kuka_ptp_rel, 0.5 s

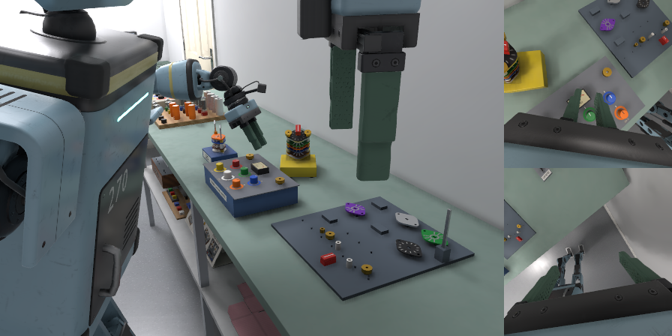R joints -3 139 35 99 137 -90 32, 398 -312 441, 0 0 -100, 0 -100 0, 110. L joints 123 117 -110 123 -88 64 -22, 311 511 156, 45 -21 -87, -43 -90 0, 25. Torso joints 490. Base. Camera 325 -639 547, -3 93 -37, 100 2 -4

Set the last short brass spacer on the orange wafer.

R: PTP_REL {A1 0.47, A2 -0.06, A3 0.09, A4 0.00, A5 0.06, A6 -0.24, A7 0.05}
L: PTP_REL {A1 -0.87, A2 -18.25, A3 -5.76, A4 1.06, A5 1.64, A6 -7.78, A7 0.90}
SET_torso({t1 -1.3})
